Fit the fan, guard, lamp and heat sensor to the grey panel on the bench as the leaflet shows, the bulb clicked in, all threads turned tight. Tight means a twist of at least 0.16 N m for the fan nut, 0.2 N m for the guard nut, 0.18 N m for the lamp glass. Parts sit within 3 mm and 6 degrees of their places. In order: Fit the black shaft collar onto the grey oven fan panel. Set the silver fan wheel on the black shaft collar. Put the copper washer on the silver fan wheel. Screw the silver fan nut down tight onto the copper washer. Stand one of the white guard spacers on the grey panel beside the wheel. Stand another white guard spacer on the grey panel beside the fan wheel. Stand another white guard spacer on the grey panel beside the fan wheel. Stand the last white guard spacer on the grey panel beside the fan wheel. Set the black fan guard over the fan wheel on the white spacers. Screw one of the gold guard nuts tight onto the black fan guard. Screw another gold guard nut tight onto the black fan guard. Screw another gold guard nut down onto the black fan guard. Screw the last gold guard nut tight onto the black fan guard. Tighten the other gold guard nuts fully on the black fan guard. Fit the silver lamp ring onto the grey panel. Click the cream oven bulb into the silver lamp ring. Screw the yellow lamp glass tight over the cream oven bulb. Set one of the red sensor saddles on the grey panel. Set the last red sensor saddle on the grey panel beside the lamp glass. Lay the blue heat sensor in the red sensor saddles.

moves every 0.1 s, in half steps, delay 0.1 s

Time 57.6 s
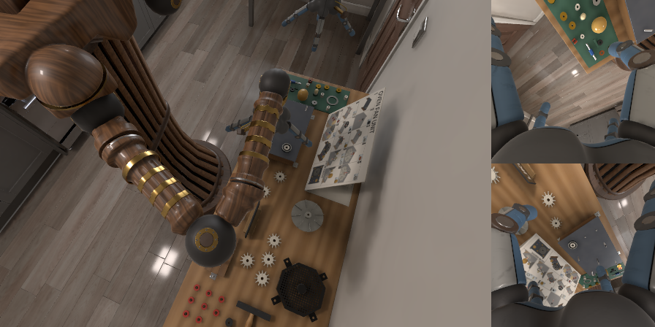C566 R524700361500600500522500598169t500405679i645500658m500594679r355500658e482641266 L580697494500600500478500403168t500594679i646500658m500406679r354500658e497600552

R520478388t500506500m500489500 L467494462t500493500m500513500
R522478391t500507500m500489500 L465496457t500492500m500512500e508518501
R521480397t500508500m500489500 L465500457t500492500m500512500e511534506
R517482408t500508500m500489500 L464506459t500492500m500512500e513524500
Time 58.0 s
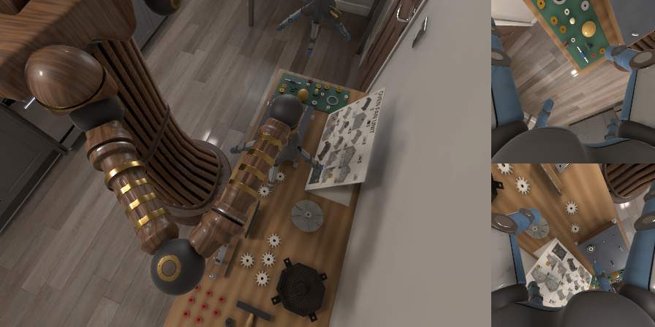C566 R529695337500600501522500598149t500412679i645500658m500581679r355500658e467640255 L574696486500600500478500402146t500587679i646500658m500421679r354500658e496600552

R513486424t500508500m500489500 L466510460t500492500m500512500
R508494443t500508500m500488500 L468518460t500492500m500512500
R504508467t500508500m500488500 L470526465t500492500m500512500
R501514485t500508500m500488500 L473536471t500492500m500512500
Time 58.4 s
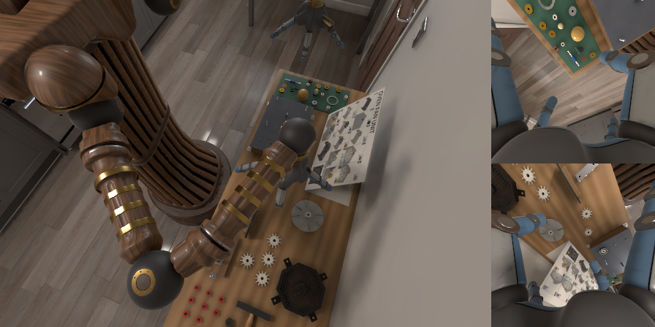C566 R533693320499600501522500598126t500422679i645500658m500568679r355500658e458639249 L567699477500600500478500402123t500577679i646500658m500435679r354500658e498602552

R499510497t500509500m500488500e502502501 L479542477t500489500m500512500
Rt500511500m500487500e504496501 L485546484t500488500m500512500
Rt500512500m500487500 L489550489t500488500m500512496
Rt500512500m500487500 L492548493t500488500m500512492
